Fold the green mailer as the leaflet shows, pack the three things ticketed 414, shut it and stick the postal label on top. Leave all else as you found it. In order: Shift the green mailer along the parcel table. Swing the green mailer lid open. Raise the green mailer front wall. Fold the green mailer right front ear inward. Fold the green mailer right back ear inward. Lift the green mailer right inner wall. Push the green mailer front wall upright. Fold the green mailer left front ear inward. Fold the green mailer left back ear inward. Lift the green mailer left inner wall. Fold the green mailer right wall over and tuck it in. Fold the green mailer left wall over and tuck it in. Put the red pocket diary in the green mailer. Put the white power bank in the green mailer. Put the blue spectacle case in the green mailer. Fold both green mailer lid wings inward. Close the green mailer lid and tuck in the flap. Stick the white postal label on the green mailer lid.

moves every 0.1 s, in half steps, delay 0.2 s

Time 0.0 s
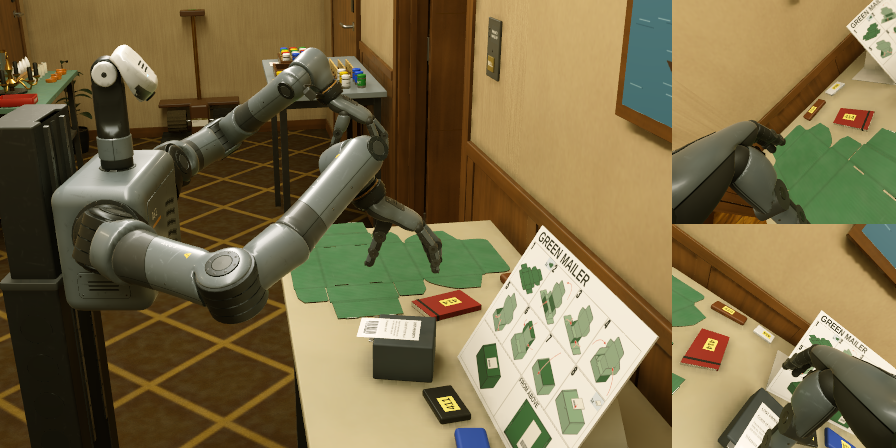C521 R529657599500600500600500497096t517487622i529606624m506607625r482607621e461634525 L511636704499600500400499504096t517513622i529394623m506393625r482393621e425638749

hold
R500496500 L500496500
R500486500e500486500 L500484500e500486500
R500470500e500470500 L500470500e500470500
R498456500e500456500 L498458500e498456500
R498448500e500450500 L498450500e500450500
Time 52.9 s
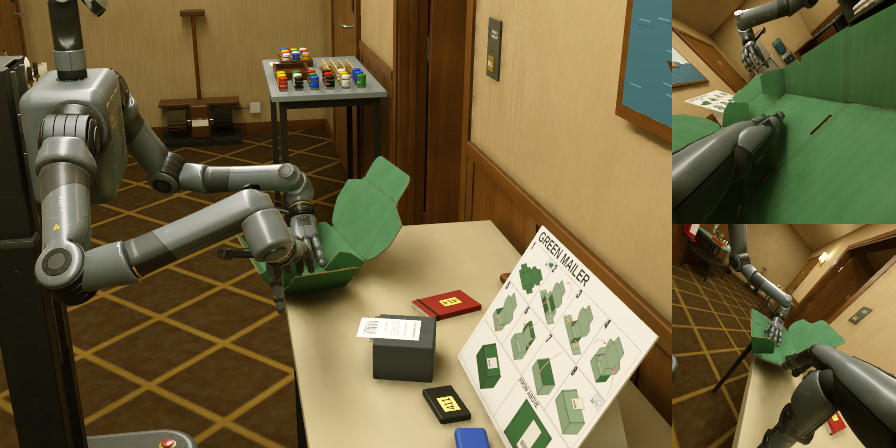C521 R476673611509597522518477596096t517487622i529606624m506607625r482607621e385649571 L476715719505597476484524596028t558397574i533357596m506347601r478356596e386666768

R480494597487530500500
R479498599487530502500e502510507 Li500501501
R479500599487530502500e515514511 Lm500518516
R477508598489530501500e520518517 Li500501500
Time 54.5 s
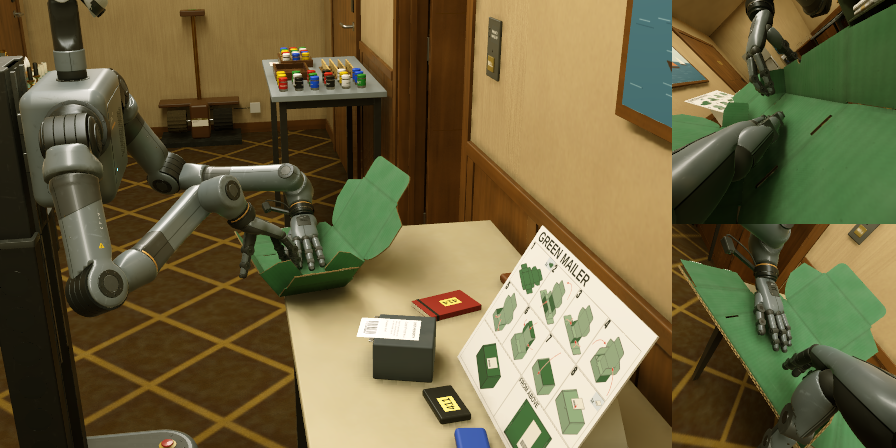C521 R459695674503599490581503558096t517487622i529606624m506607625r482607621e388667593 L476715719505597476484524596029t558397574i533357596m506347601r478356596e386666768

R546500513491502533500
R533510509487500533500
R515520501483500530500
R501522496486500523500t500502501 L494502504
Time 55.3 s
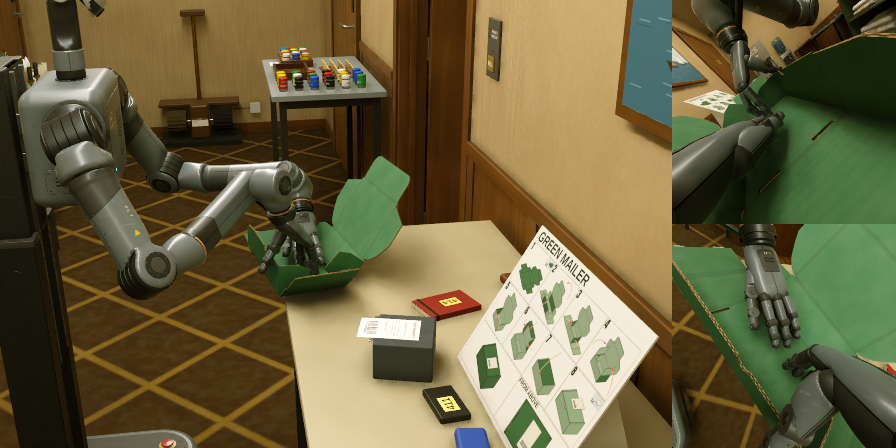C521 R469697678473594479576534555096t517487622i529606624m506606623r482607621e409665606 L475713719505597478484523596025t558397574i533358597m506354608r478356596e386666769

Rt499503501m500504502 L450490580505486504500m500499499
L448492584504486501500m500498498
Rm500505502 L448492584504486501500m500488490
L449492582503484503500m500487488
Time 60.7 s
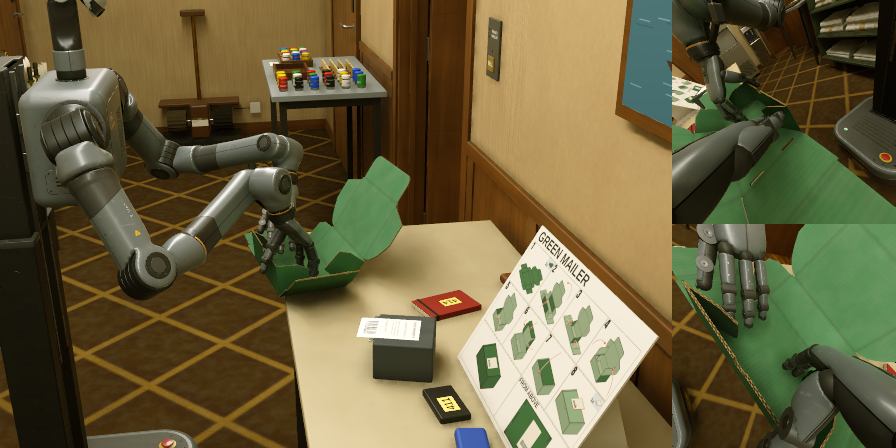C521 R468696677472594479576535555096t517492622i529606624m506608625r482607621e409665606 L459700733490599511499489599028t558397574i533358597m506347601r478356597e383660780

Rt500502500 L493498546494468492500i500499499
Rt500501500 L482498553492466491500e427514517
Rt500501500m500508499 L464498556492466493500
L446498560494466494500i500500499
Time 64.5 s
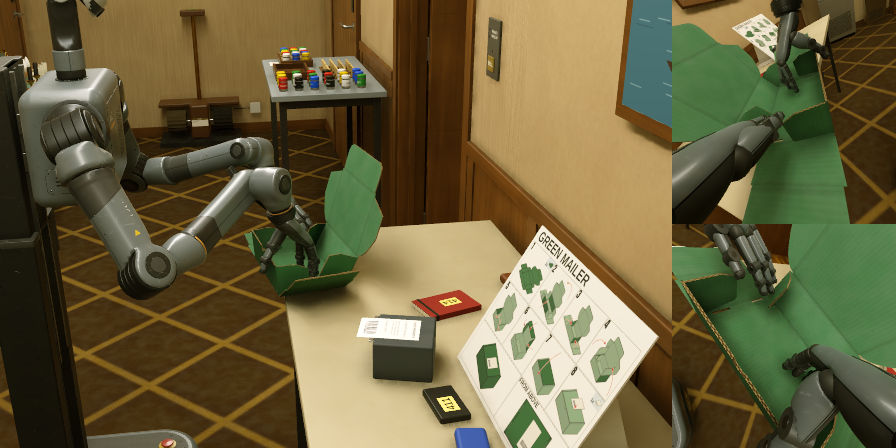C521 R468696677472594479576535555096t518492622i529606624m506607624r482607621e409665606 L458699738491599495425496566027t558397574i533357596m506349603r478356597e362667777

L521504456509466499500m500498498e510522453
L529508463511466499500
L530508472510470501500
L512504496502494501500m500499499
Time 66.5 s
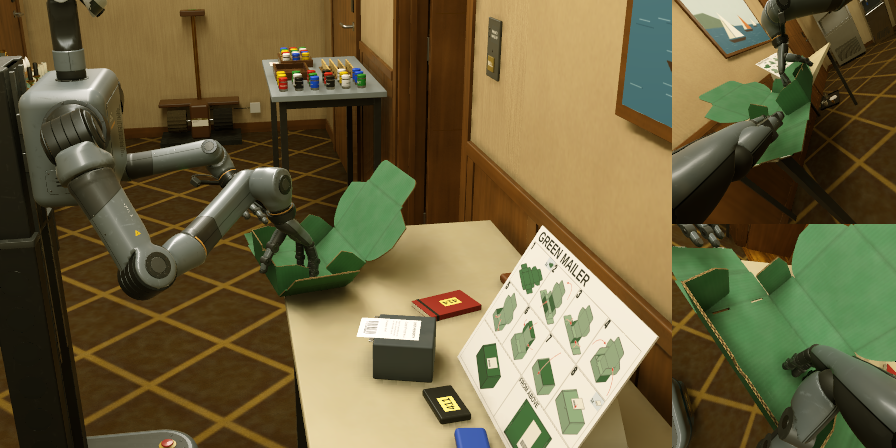C521 R468696677472594479576535555096t517492622i529606624m506607625r482607621e409665606 L438706766520596480431528567028t558397574i533357596m506347602r478356597e330663775

L504504499499500502500
hold
hold
hold
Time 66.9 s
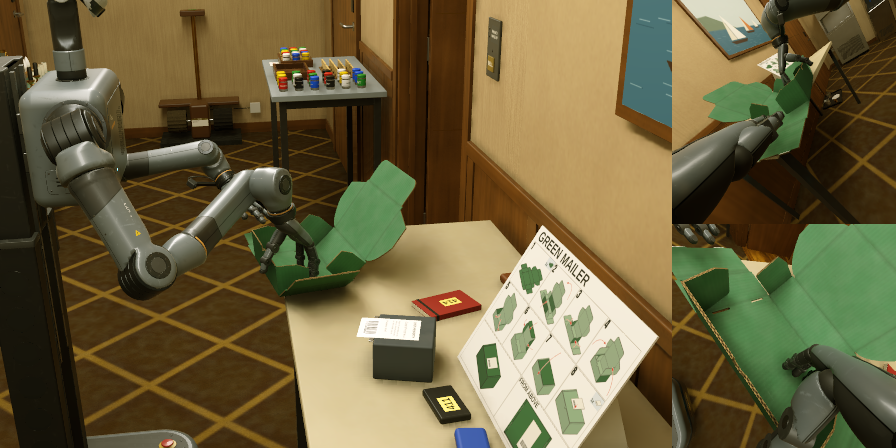C521 R468696677472594479576535555096t517492622i529606624m506607624r482607621e409665606 L437706766521596481431528566028t558397574i533357596m506347602r478356597e327663773

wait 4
Rm500506501
hold
hold
hold
L468516483497492497500
L431530468494482492500
Rm500508499 L414534460493478489500
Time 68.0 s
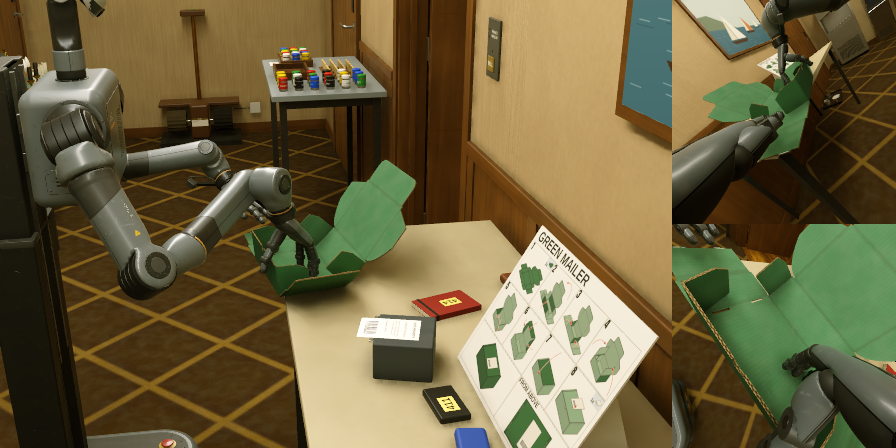C521 R468696677473594479576534555096t517492622i529606624m506607625r482607621e409665606 L437706766521596481431528566028t558397574i533357596m506347602r478356597e327663773

L414534460493478489500
L418536462491478490500
L424542464491478490500e437462405
L452558473494484492500e473484430
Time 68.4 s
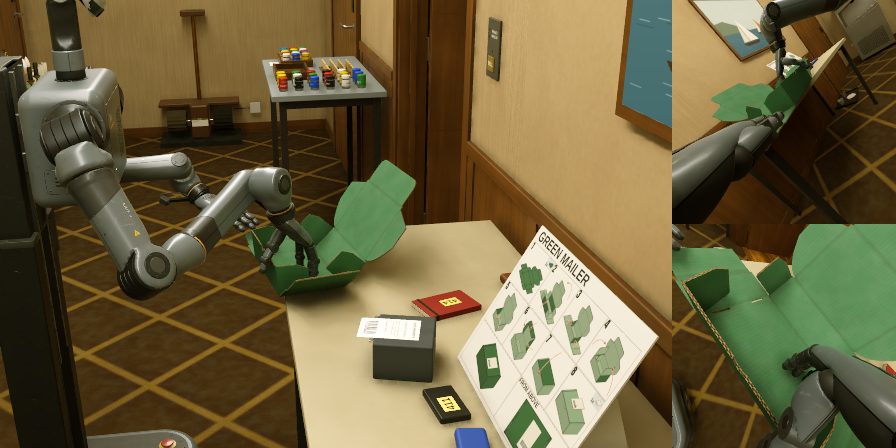C521 R468696677473594479576534555096t517492622i529606624m506608625r482607621e409665606 L421712758531593480424537554028t558397574i533357596m506347602r478356597e308658756

L485572482497488495500
L520554492498494499500
L543526498
Rm500506499 L551506498499500502500
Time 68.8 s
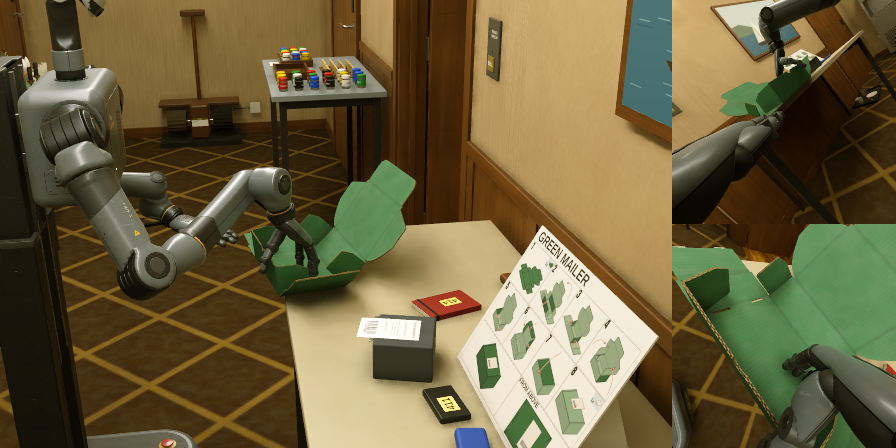C521 R468696677472594479576535555096t517492622i529606624m506608625r482607621e409665606 L410724752540590480421544542028t558397574i533357596m506347602r478356597e301654741

L549494498
L534474499
L516456501
L508436501501504503500r500501502
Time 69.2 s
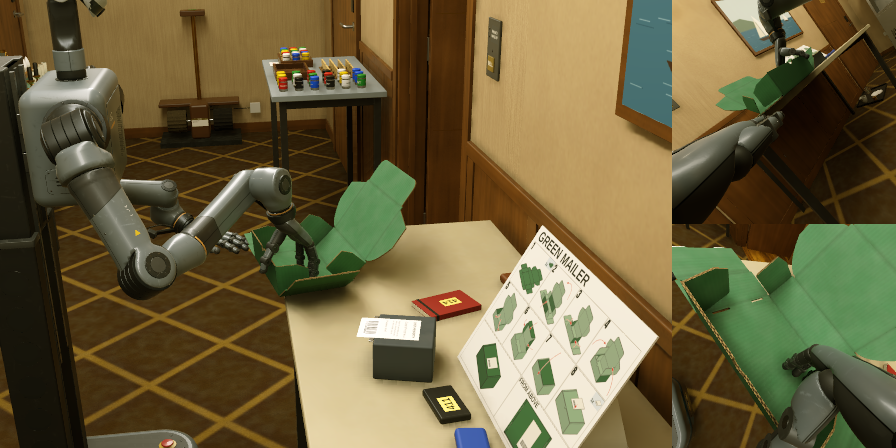C521 R468696677472594479576535555096t517492622i529606624m506607624r482607621e409665606 L419726752539590480420544541028t558397574i533357596m506347602r478356597e307659744

Rm500506500 L511422499504510506500r500499500e492490518
Rt500500501 L519414500508520509500e506498540
L528416499506528513500e524508565
Rt500503501m500505501 L538420494508532513500m500497496
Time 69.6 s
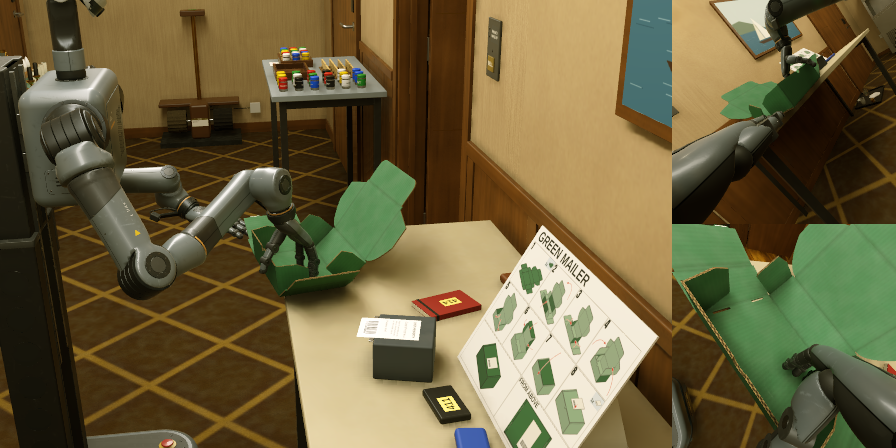C521 R468697677472594479576535555096t517492622i529606624m506608624r482607621e409665606 L421713752537591480421542544027t558397574i533357596m506348603r478356597e306658746

L546426488508532513500m500496496
Rt500503500m500505501 L552434477509532511500m500496496
Rm500505501 L558440467511534510500m500497496
L562448453511534510500m500499498
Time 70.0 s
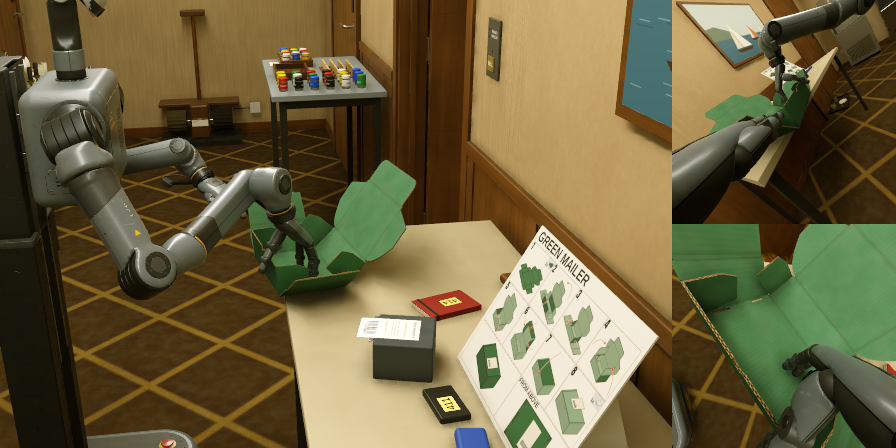C521 R468696677472594479576535555096t518490622i529606624m506608624r482607621e409665606 L427696751523595479429531564027t558397574i533357596m506348603r478355597e314660763

L558458452508530509500m500498497
L527482501505518504500
Rm500506500 L493506557e493492508
L475522580498500499500
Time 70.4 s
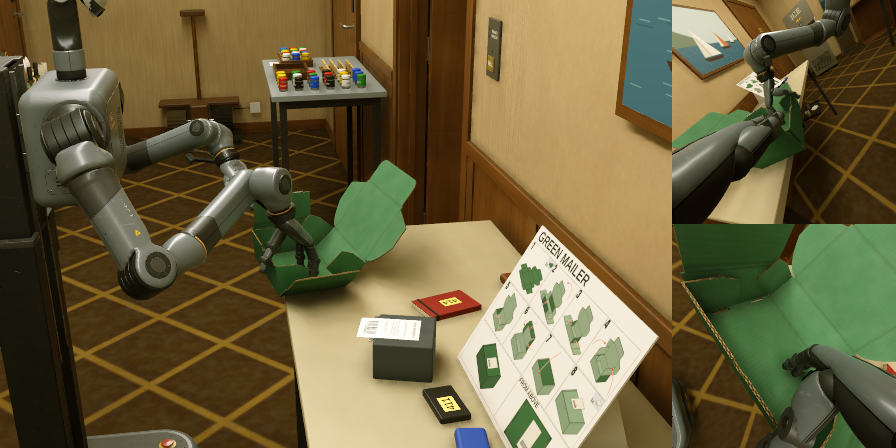C521 R469696677472594479576535555096t518492622i529606624m506607625r482607621e409665606 L438685742511598483445520581028t558397574i533357596m506347601r478355597e336663778

L474534576498498499500
L481542563498496499500m500500501
L483546551496496499500m500501501
Rt499501500m500506499 L479544550494494498500m500502502
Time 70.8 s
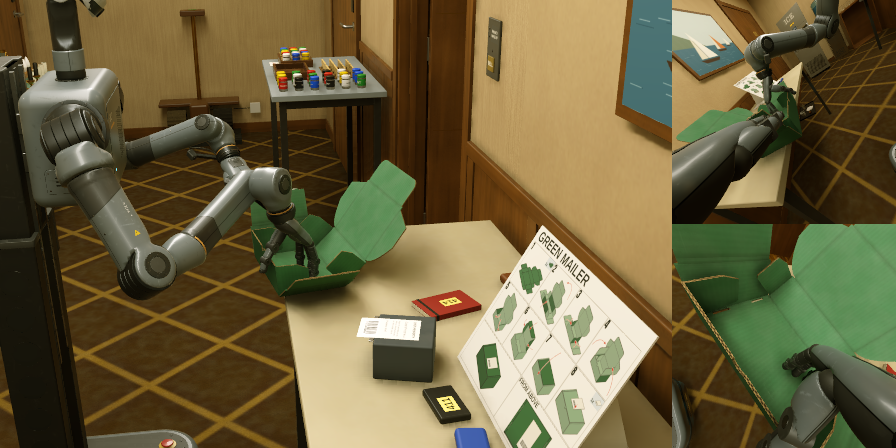C521 R468696677473594479576534555096t518492622i529606624m506607625r482607621e409665606 L434688756512598483447521583029t558397574i533357596m506345599r478355597e333661779

L472536552493492496500
L458512555487486489500
L448492554482482485500
L464490537486486491500
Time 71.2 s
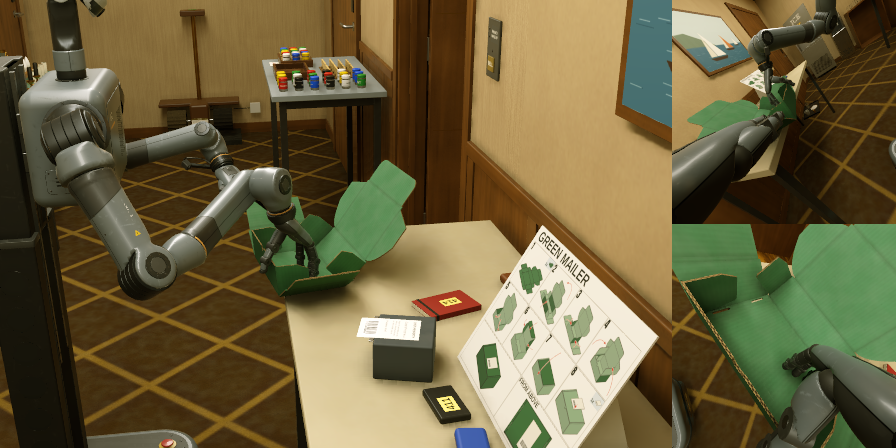C521 R468696677472594479576535555096t518492622i529606624m506607624r482607621e409665606 L429697767515597479444526579028t558397574i533357596m506347601r478355597e326660776

L489498513
hold
hold
hold
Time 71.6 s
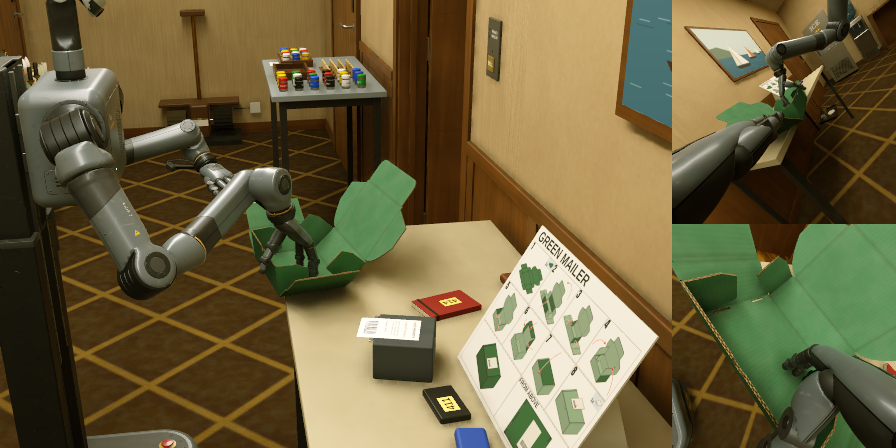C521 R468696677472594479576535555096t517492622i529606624m506608624r482607621e409665606 L421695775524593472440537571028t558397574i533357596m506347601r478355597e319659770

hold
Rm500505501 L505500497
L503500497
hold
hold
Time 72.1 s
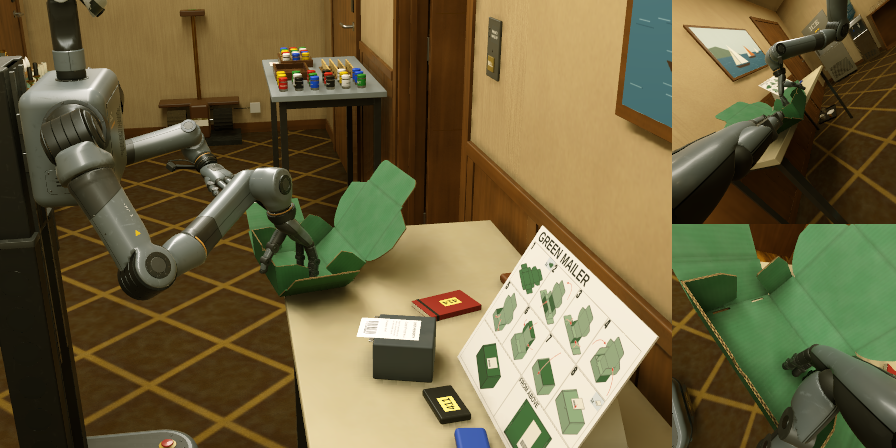C521 R468696677472594479576535555096t517492622i529606624m506607624r482607621e409665606 L422695775524593472440537571028t558397574i533357596m506347601r478355597e319659771

hold
hold
hold
Rt500500501
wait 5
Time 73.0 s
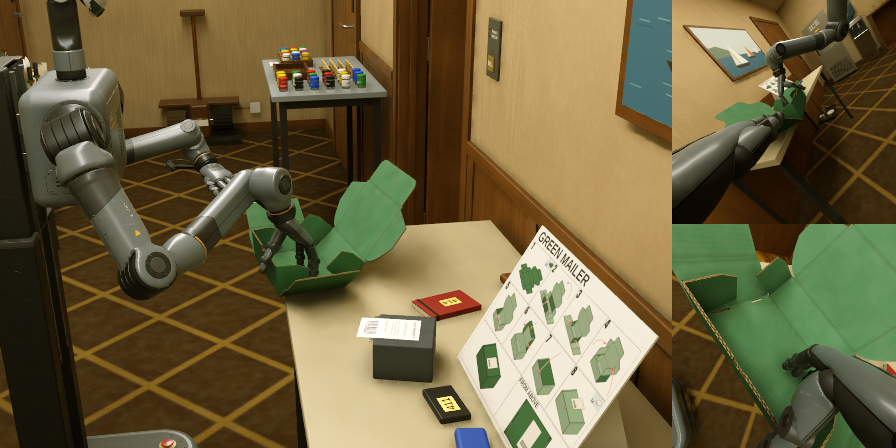C521 R468696677472594479576535555096t517490622i529606624m506607625r482607621e409665606 L421695774524593472440537571028t558397574i533357596m506347601r478355597e319659771

hold
hold
Rm500505500
hold
Rt501502500
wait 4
Rt500501501
hold
hold
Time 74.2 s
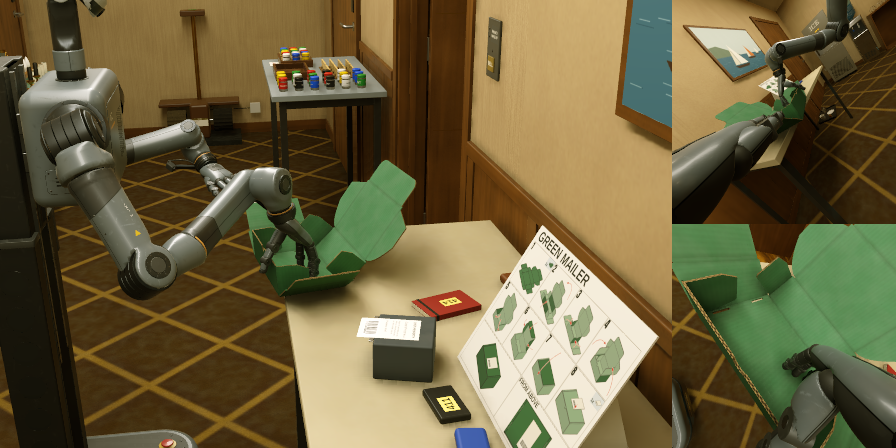C521 R468696677472594479576535555096t518491622i529606624m506607625r482607621e409665606 L421695774524593472440537571028t558397574i533357596m506347601r478355597e319659771

hold
Rm500505499
Rt500502500
Lt507505503i500503504m500501502r500501500
Lt522526516i499509510m500510510r500504504
Rm500505501 Lt518555534i497523520m500521516r501513512
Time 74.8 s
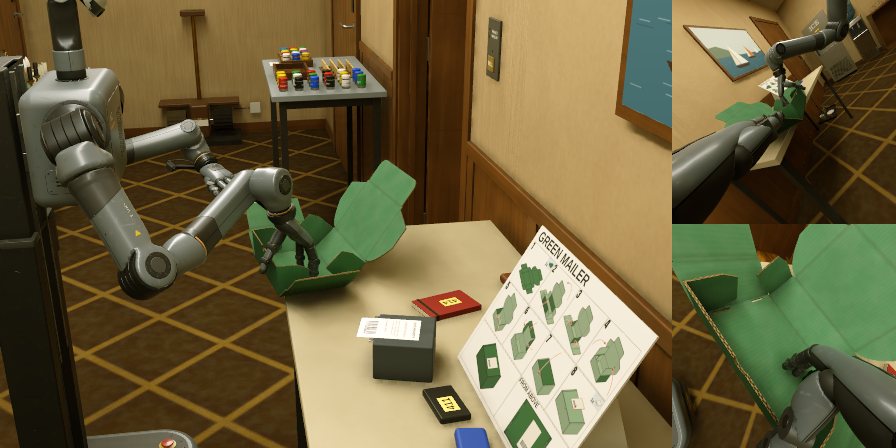C521 R468697677472594479576535555096t518491622i529606624m506608624r482607621e409665606 L421695774524593472440537571028t558397574i533357596m506347601r478355597e319659771

Lt489580544i496530522m500534518r503527519
Lt444589533i497522514m500532512
Lt443563515i498514507m500523507r502522511
Rt499502501m500505501 Lt464529502i499507503r501513506
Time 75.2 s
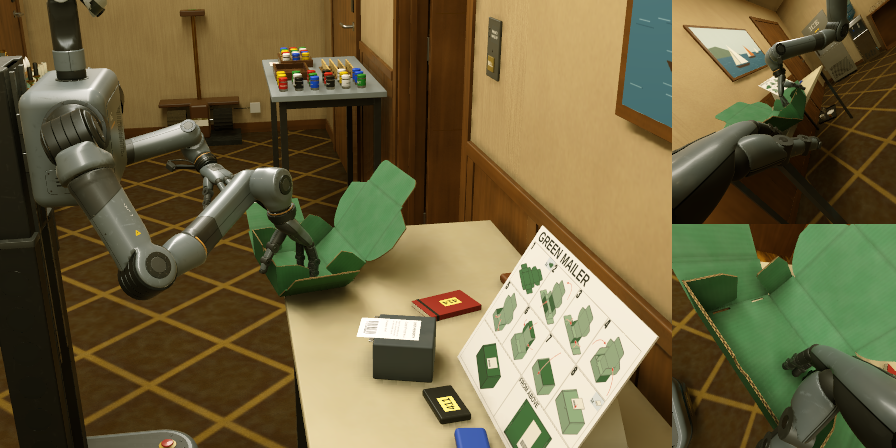C521 R468696677472594479576535555096t518491622i529606624m506607624r482607621e409665606 L421695774524593472440537571067t569464616i530384619m506376621r480376613e319659771

Lt488513497r501508503
Lt494506498
Rt500502500 Lt496500500i500502501m500501500r500501500
R508520496495502509500t500501500 L523484493506502502500t497492501i499510502m500507500r501506500
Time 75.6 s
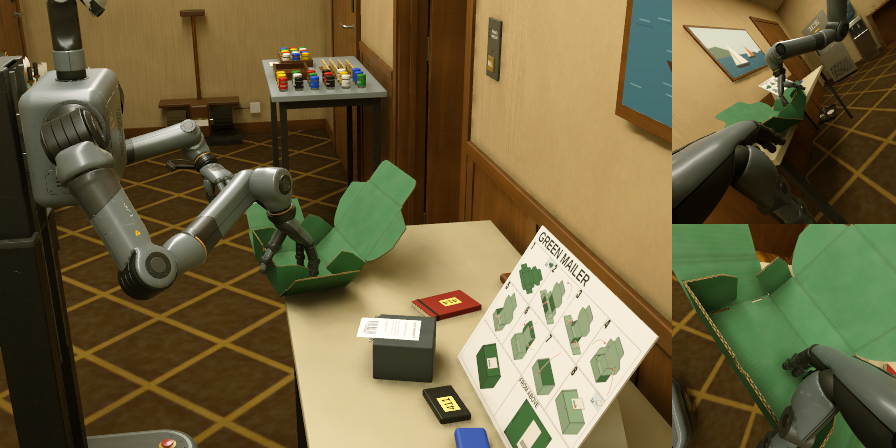C521 R468696677472594479576535555096t517491622i529606624m506607625r482607621e409665606 L421695774524593472440537571096t521510623i529394623m506392625r482393621e319659771

R523518499495504509500t500501500 L551458481511504504500t499488501i498516501m500512500r501511500
R540516501495508509500 L568440472515504505500t499488500m500511499r501512500
R548516501496510507500t500503501m500509499 L574436470517502506500t500489500i499509500m500511500r501512500
R547516503496512507500m500511498 L574436470517502506500t500489500i499510500m500512500r501512500e568498548
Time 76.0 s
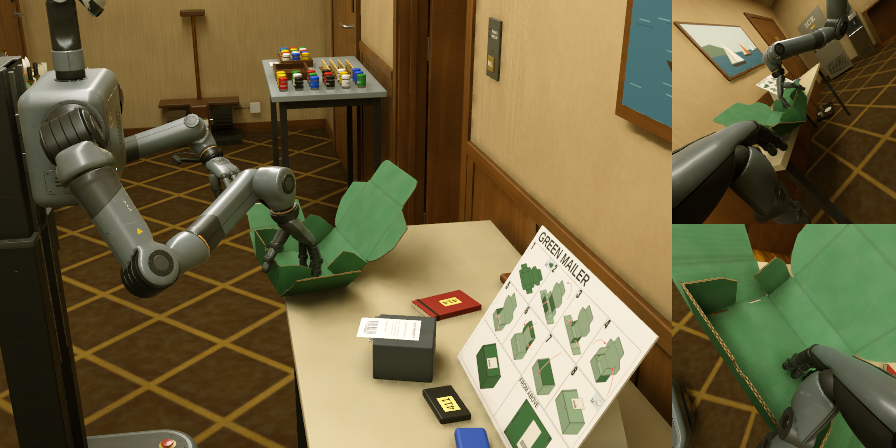C521 R471696678471593479576536554096t517490622i529606624m506603626r482607621e410665608 L427689772522595477441532574080t517501624i528408625m506402625r483402621e322659774

R545516505496512507500m500512498 L572438469517504506500t500486500i499511500m500512500r501512500e579496548
R531518502496510505500m500513498 L575444466518506504500t500487500i499510500m500512500r501512500
R509522497t501502501m500513498 L576456462516508503500t500490500i499511500m500512500r501512500
R496524492m500512498 L578470457513510500500t500493500i499505500m500511500r501506500
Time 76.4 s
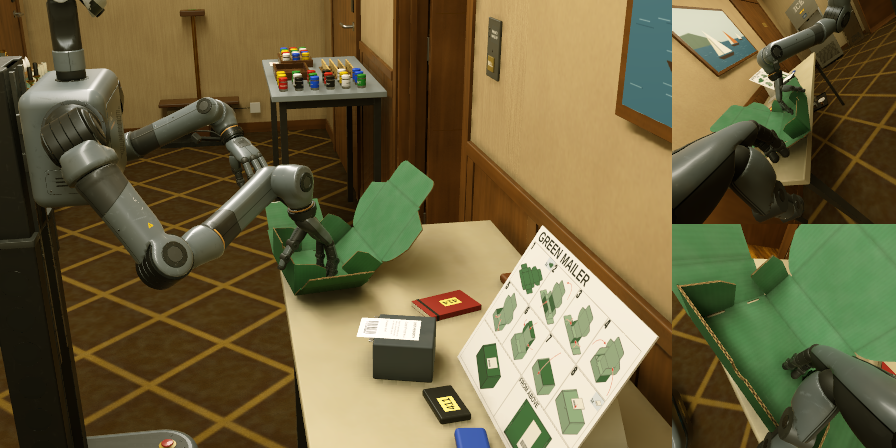C521 R480696680469593481579537548096t517490622i529606624m506604625r482607621e416663613 L442675766517598489442519579052t517486624i527420625m506416625r484417621e336658785

Rt501502500m500512498 L581484449512514496500t500498500i500504500m500505500r500505500
Rm500511498 L582496445512518496500t500502500i500502500m500501500r500503500
Rt500501500m500511498 L582502443512520496500t500496499i500505499m500501499r500503500
L583506442512520496500t500498500i500501500m500501500e595498488
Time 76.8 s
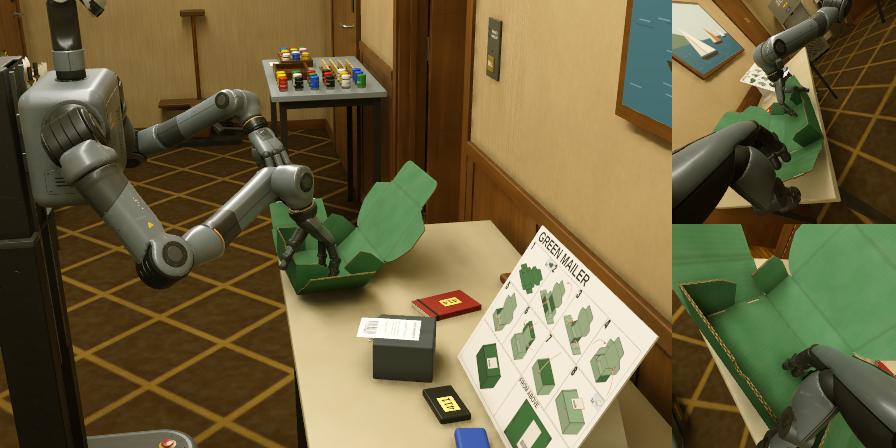C521 R480696680470593481580536548096t518491622i529606624m506607625r482607621e416663613 L458669756517599498449510585035t517479624i526428625m506428625r485427621e356655792

L581508441511520493500t500496500i500502500m500502500e592498478
L581516443509520492500t500501500i500498500m500501500e581496473
Rm500512498 L581526443507520492500t500501500i500499500e575498466
L576534443507520492500
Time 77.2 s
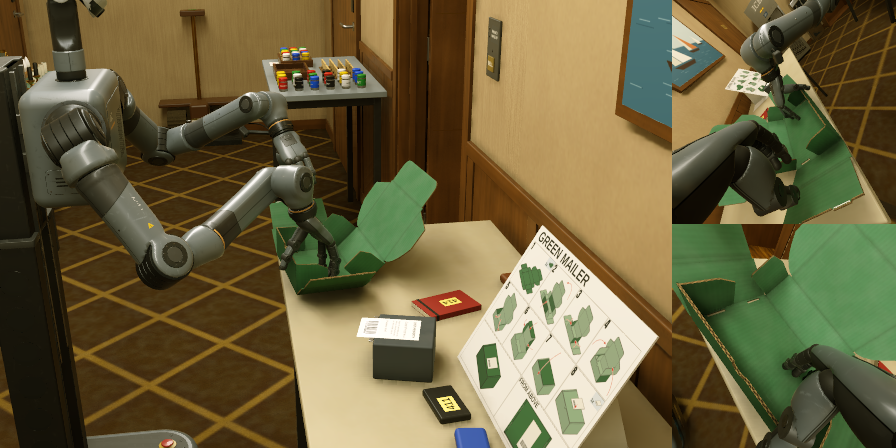C521 R480696680470593481581535548096t518490622i529606624m506607624r482607621e416663613 L475670744521598505462503593030t517476624i526431625m506429624r485429621e377654790

L576538443508522490500
L559530457505516491500
L529516478501508496500
Rt499502500
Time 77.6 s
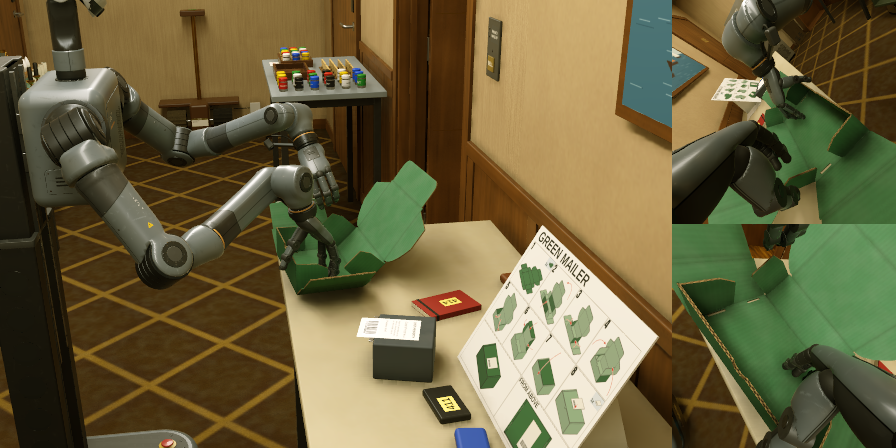C521 R480696680470593481581535548096t518490622i529606624m506607624r482607621e416663613 L490676733527596507477499597032t517477624i526429625m506429624r485429621e393652783

hold
hold
hold
L506506500
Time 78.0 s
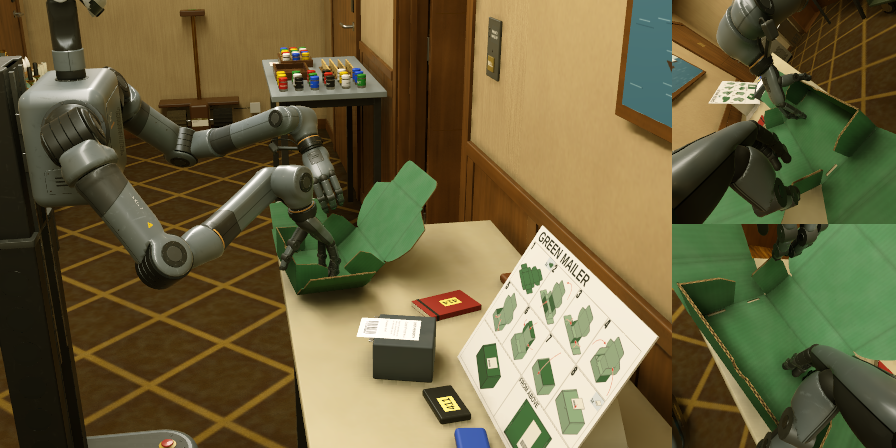C521 R480696680470593481581535547096t517492622i529606624m506607624r482607621e416663613 L492677732528596507478500598032t517477624i526429625m506429624r485429621e396652781

Rm500512498 L506508500
hold
hold
hold
hold
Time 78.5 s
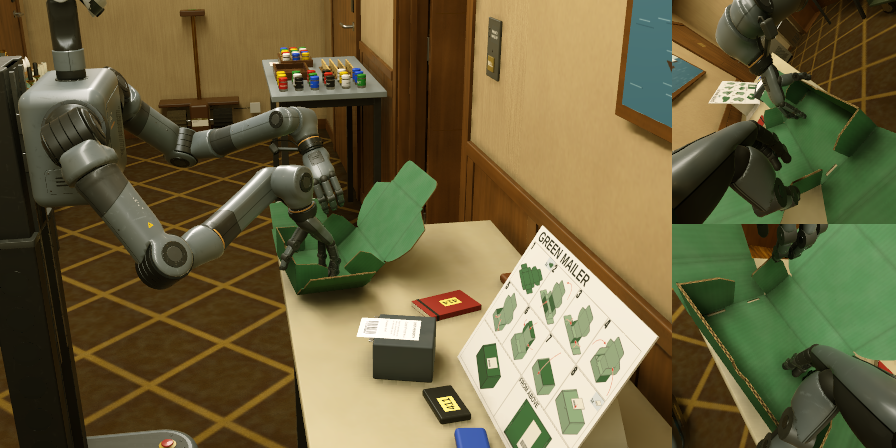C521 R480696680470593481581535547096t517491622i529606624m506607624r482607621e416663613 L492677732528596506478500598032t517477624i526429625m506429624r485429621e396652781

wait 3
Rm500513499 L506520502500498500500
L508538503
L509546503501498498500
L509544503501498498500
Rm500513497 L508546501501498498500
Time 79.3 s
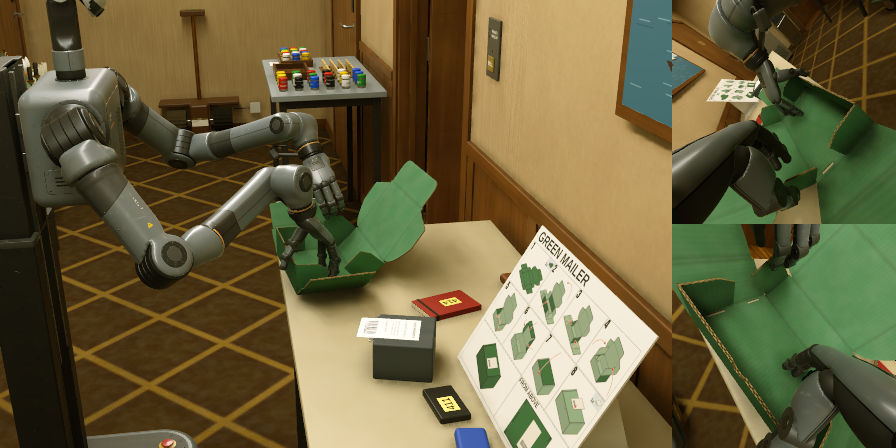C521 R480696680470594481581535547096t517491622i529606624m506607625r482607621e416663613 L492682732529596507477500597032t517477624i526429625m506429624r485429621e395653780

L508542501501496498500
L508528503
hold
hold
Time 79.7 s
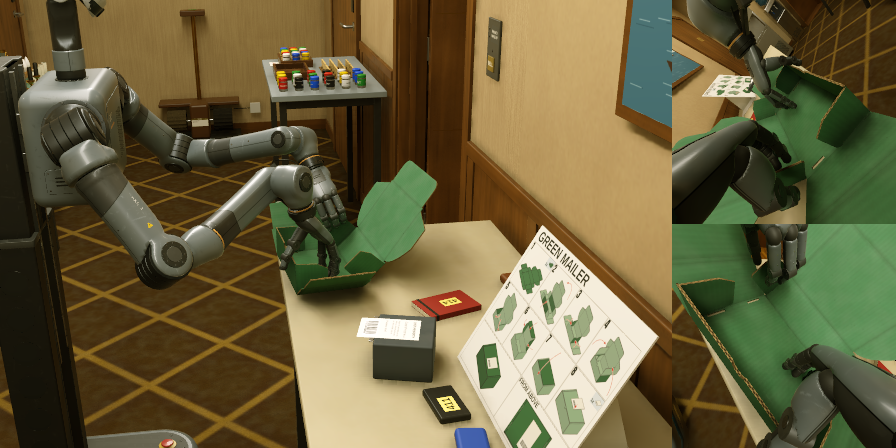C521 R480696680470594481581535547096t517491622i529606624m506607625r482607621e416663613 L493690732530595508475500597032t517477624i526429625m506429624r485429621e393656779

Rm500513497 Lt500497500i500503500m500502500r500503500
Lt500495500i499505500m500504500r500505500
Lt500495500i499506500m500504500r500505500
Lt500496500i499506500m500504500r500505500
Rt500501500m500513497 Lt500496500i499506500m500504500r500505500
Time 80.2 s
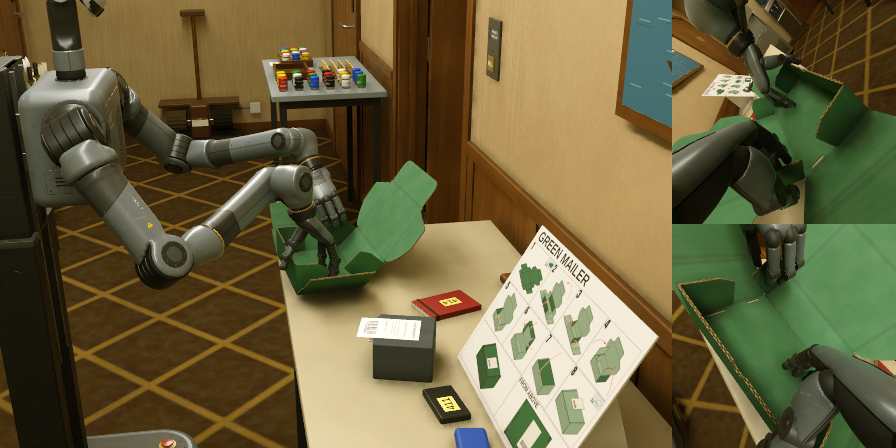C521 R480696680470594481581535547096t517491622i529606624m506607625r482607621e416663613 L493690732531595508475500597027t517475624i525432625m506431624r485431621e393656779

Lt500496500i499506500m500504500r500505500
Lt500496500i499506500m500504500r500505500
Lt500496500i499506500m500504500r500505500
Lt500496500i499506499m500504500r500505500
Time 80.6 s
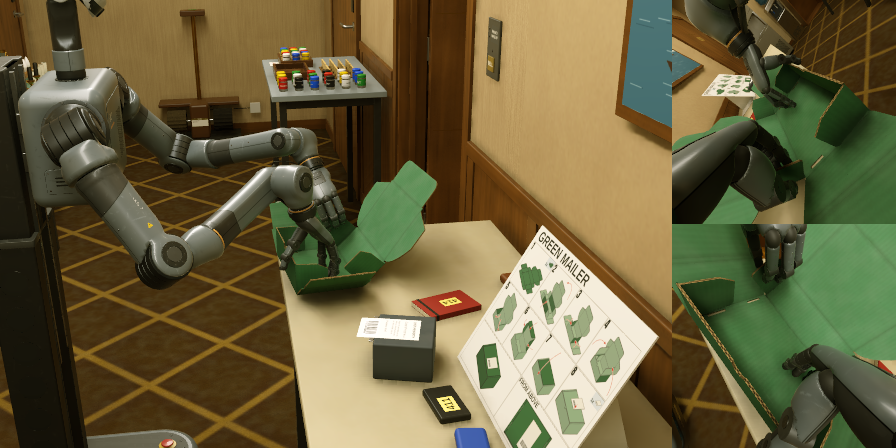C521 R480696680470594481581535547096t517492622i529606624m506607624r482607621e416663613 L493690732531595508475500597015t517470624i525439625m506436624r486438621e393656779

Lt500496500i499506499m500504500r500505500
Lt500495500m500504500r500505500
Lt500499500i500502500m500505500r500501500
Rm500513498 Lt500500499i500499500m500505500
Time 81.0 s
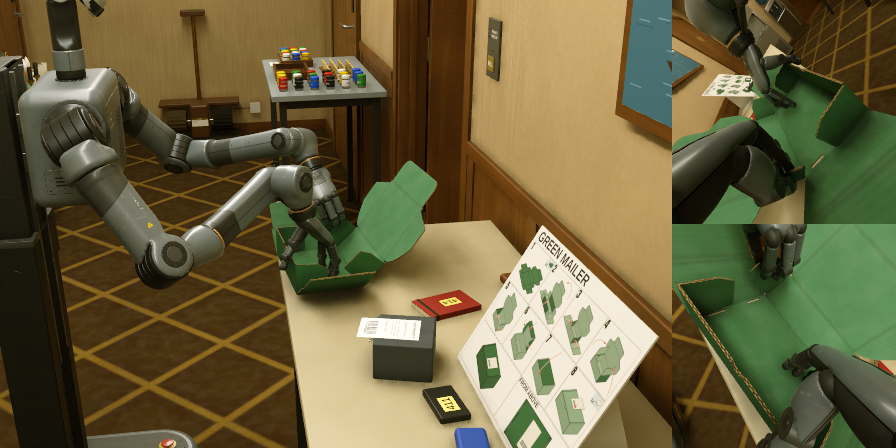C521 R480696680470593481581536547096t518492622i529606624m506607624r482607621e416663613 L493690732531595508475500597005t517465624i524447625m506441624r487444621e393656779

Lt500500499m500505500
Lt501491498i500504499m500500499r500502499
Lt502477493i499511496m500503498r500504498
Lt504468486i499517492m500506496r500505498
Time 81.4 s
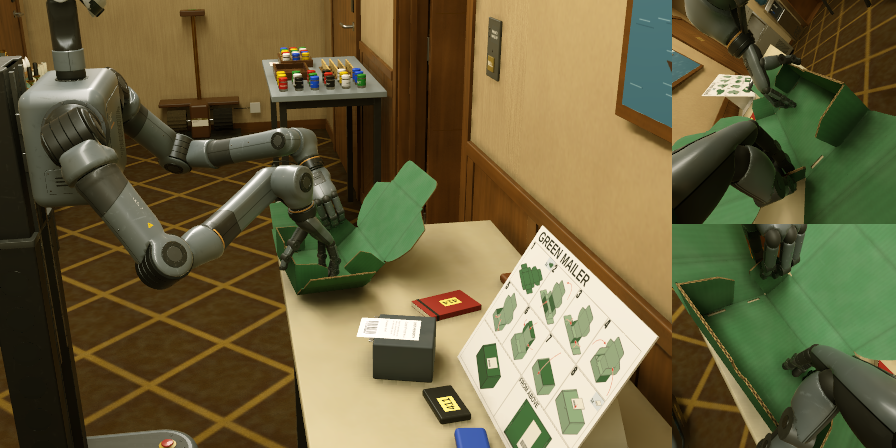C521 R480696680470593481581536547096t518492622i529606624m506607624r482607621e416663613 L493690732531595508475500597003t517466624i524447625m506446625r487444621e393656779

Lt504468484i499519490m500509495
L504506501501500498500m500510495r500506498
L496508499504500487500t505469485
Rm500513499 L488512498508500475500
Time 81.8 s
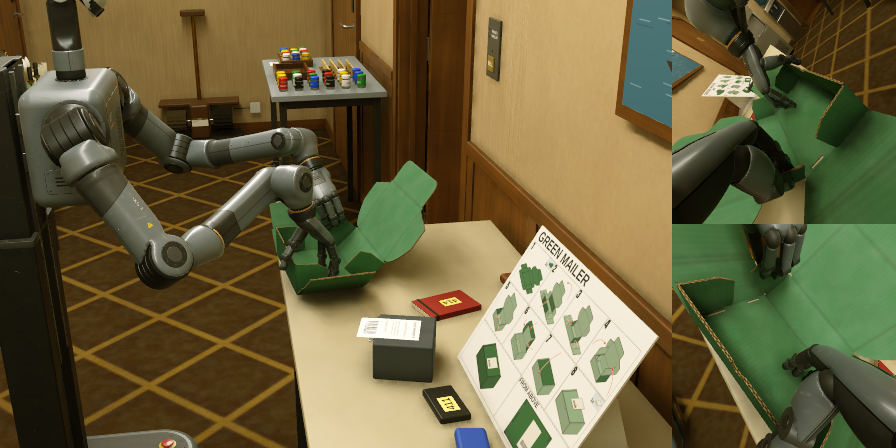C521 R480696680470593481581535547096t518492622i529606624m506607624r482607621e416663613 L493690732531595508475500597000t516462623i524449624m506446624r487444621e393656779

L484516497508500469500
L484518497509498467500
L486520497508498469500
L488522498508500469500
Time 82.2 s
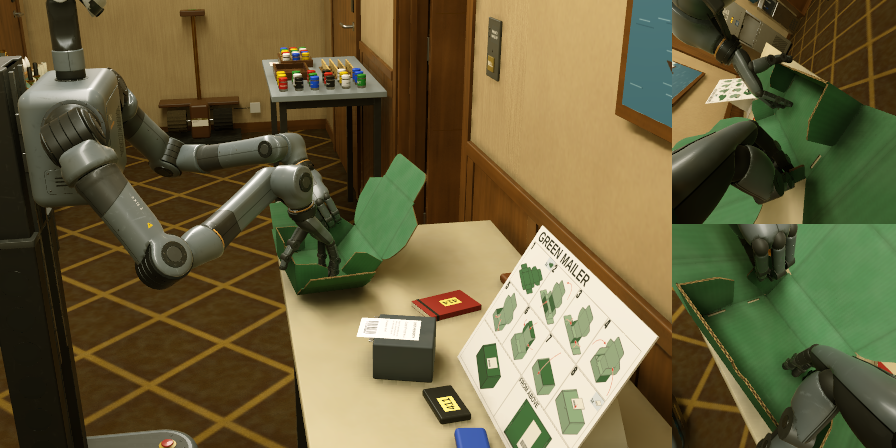C521 R480696680470594481581535547096t518492622i529606624m506607625r482607621e416663613 L491691731545588511476500597000t516462623i524449624m506446624r487445621e385659780

Rm500513497 L487522500510500470500
L489524501510498472500
L492526499507498473500
R501524496 L492526497507500473500
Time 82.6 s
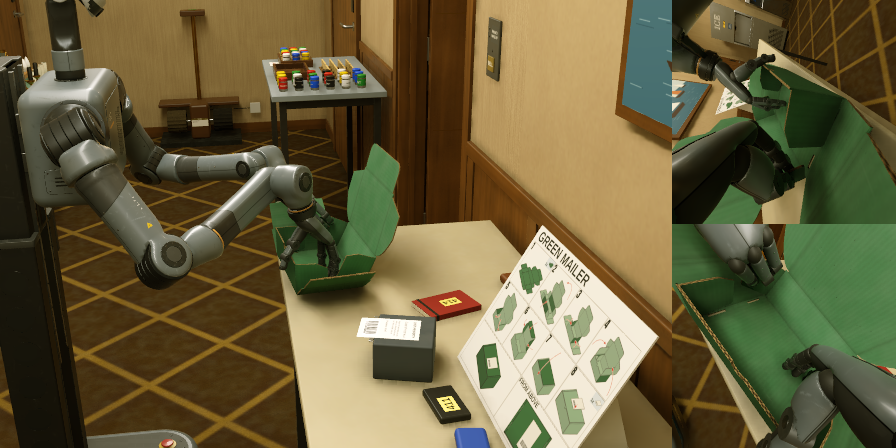C521 R480696680470594481581535548096t518492622i529606624m506607625r482607621e416663613 L487693730565575516476500597000t516462623i524449624m506446624r487445621e372664780

L499526497508500475500
Rm500512497 L503528499507498479500
L504528499506498481500
L507530498506500483500
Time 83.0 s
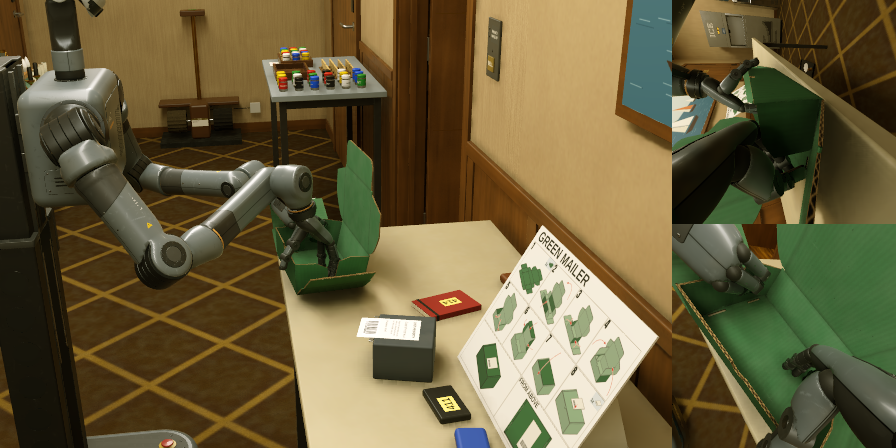C521 R480696680470594481581535547096t518492622i529606624m506608625r482607621e416663613 L485695729579559519476500597000t516462623i524449624m506446624r487445621e362668776

L506532502506500489500t505468484i499518491m500508496
Rt500498501m500510498
Rt500496500
Rt500496500m500509498
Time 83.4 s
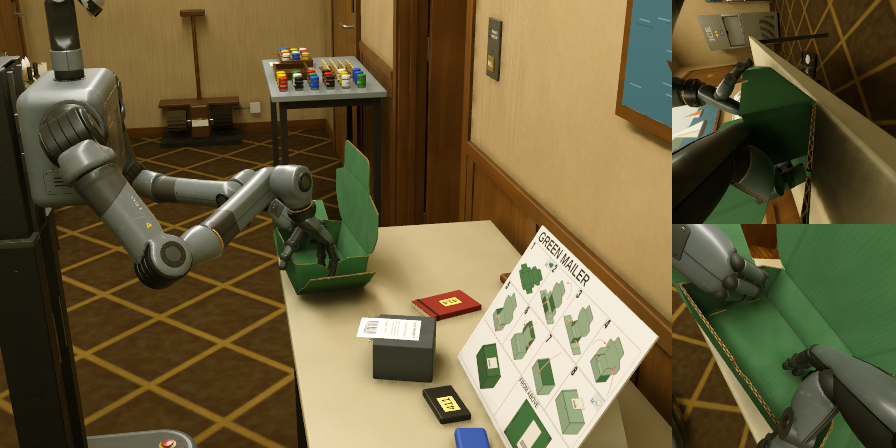C521 R480696680470594481581535547096t517492622i529606624m506609624r482607621e416662613 L485696728584550521475501597000t516462623i524449624m506447624r487446621e358670772

hold
Rm500508498
Rm500508499
R501514496m500507499
R493488496t500503501
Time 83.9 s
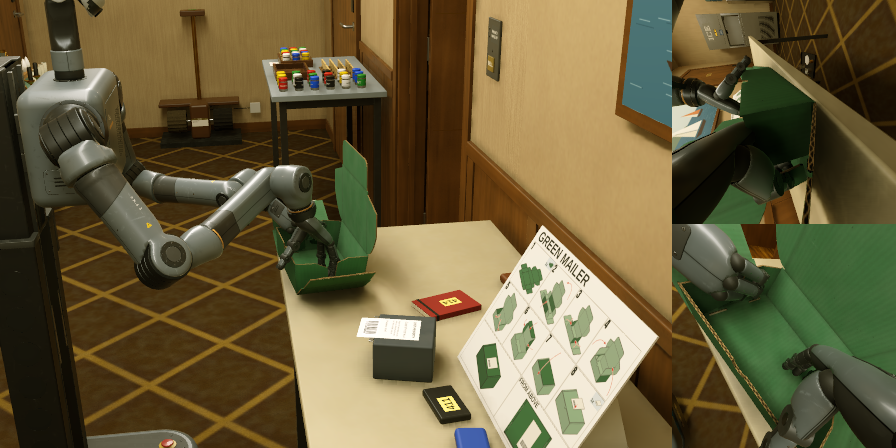C521 R480696680470593481581535547096t517485621i529606624m506609623r482607621e416663613 L485696728583551521475501597000t516462623i524449624m506447624r487446621e359670772

R491458495t500503501m500505500
R496422499t500501500m500497501
R501412496499498502500m500493502
R507426485503494497500m500493501
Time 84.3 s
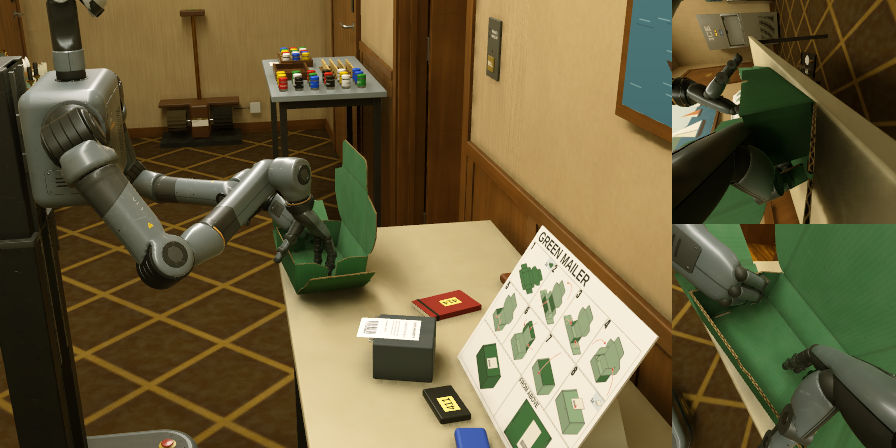C521 R478690679467592480580538547096t517488622i529606624m506615623r482607621e417662612 L485696728583551521475501597000t516461623i524449624m506447624r487446621e358670772

R510448470508488490500t500510501i500496501m500491500r500496500
R515468456513482486500t500516502i499490501m500488500r501490500
R518482447517476482500t499517501i499488501m500488500r501489500
R519490443518474479500t499514500i499488500m500487500r501490499
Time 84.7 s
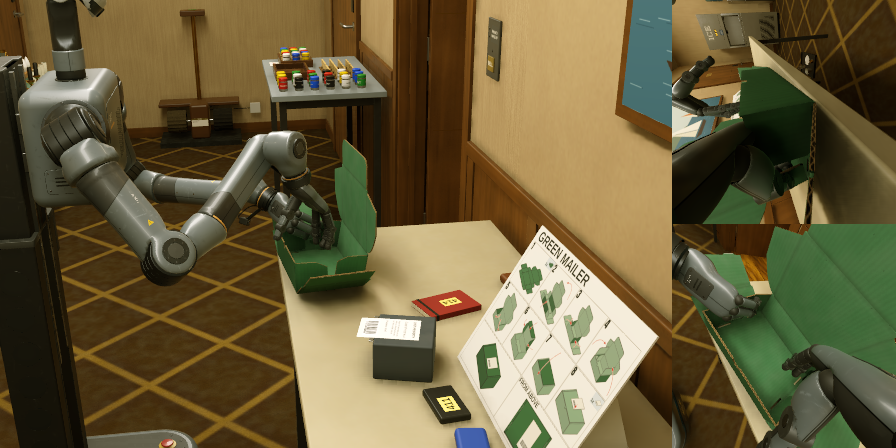C521 R478675674474595482578531553094t517494623i529603625m506605624r482604622e419660610 L485696728583551521475501597000t516461623i524449624m506447624r487446621e358670772

R517492443518474479500t500505500i499489500m500488500r501489500
R517492443518476479500t500502500i500501500m500497500r501493500
R520492441516476478500t501513499i500495500m500498500r501494500
R520494441515474480500t500503500i500497500m500496500r500498500
